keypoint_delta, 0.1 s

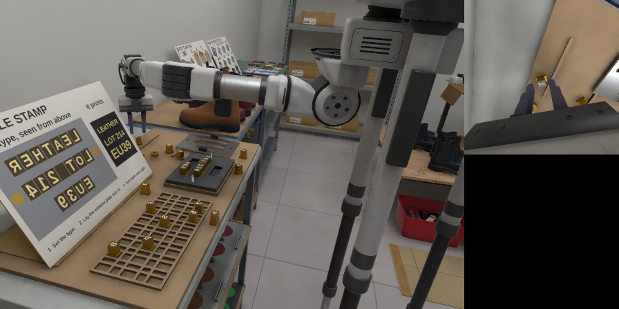R -307 434 1115, 1 100 -1, 94 -1 33, 30. Base. Camera 502, 3 42 91, 100 -6 0

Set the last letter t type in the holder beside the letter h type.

R499501501498500501498501500 B500500500
